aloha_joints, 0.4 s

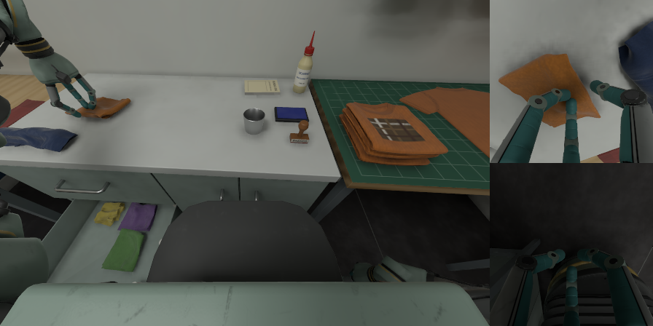R joints -17 73 -51 114 -164 52 73, 132 -419 -21, 0 0 -100, -87 50 0, 24, tips 0 -20 147, 18 10 146, -17 10 147. L joints 105 43 -93 33 -136 129 113, 583 522 455, 1 -1 -100, -98 18 -1, 25, tips 0 41 147, 8 -5 147, -9 -5 147. Torso joints 135. Base. Head 0 52. Camera 99 0 763, 62 0 -79, 0 -100 0
[1.831, 0.753, -1.625, 0.568, -2.365, 2.246, 1.964, 0.17, 0.000, 0.041, 0.147, 0.008, -0.005, 0.147, -0.009, -0.005, 0.147, -0.297, 1.280, -0.891, 1.987, -2.869, 0.908, 1.280, 0.17, 0.000, -0.020, 0.147, 0.018, 0.010, 0.146, -0.017, 0.010, 0.147, 0.135, 0.000, 0.000, 0.000, -0.002, 0.902]

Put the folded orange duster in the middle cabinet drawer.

[1.788, 0.768, -1.595, 0.596, -2.352, 2.201, 2.004, 0.17, 0.000, 0.041, 0.147, 0.009, -0.005, 0.147, -0.009, -0.005, 0.147, -0.297, 1.280, -0.891, 1.987, -2.869, 0.908, 1.280, 0.17, 0.000, -0.020, 0.147, 0.018, 0.010, 0.147, -0.017, 0.010, 0.147, 0.135, 0.000, 0.000, 0.000, -0.003, 0.902]
